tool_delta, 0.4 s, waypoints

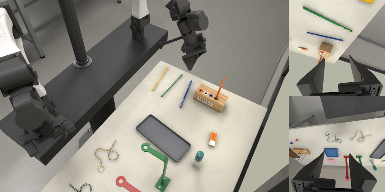R -272 630 319, 22 92 -32, 74 5 67, 75. L 204 715 750, 45 84 -31, 20 24 95, 75. Camera 829, 0 78 62, 100 -1 0

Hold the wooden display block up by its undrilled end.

R500500500 L504465547506476542500
